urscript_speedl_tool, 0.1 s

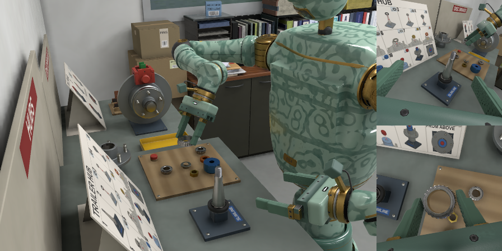R -23 508 1006, -40 83 -38, -69 0 73, 53. L 171 461 657, -76 18 63, 64 0 77, 110. Base. Camera 664, -1 42 91, 100 4 0

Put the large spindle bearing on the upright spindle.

speedl(in_tool([0.099, -0.194, -0.029, 0.01, -0.03, -0.08]), a=5) # right
rq_move(143) # right
speedl(in_tool([0.000, 0.000, 0.000, 0.00, 0.00, 0.00]), a=5) # left
rq_move(0) # left
set_base([0.000, 0.000, 0.00])
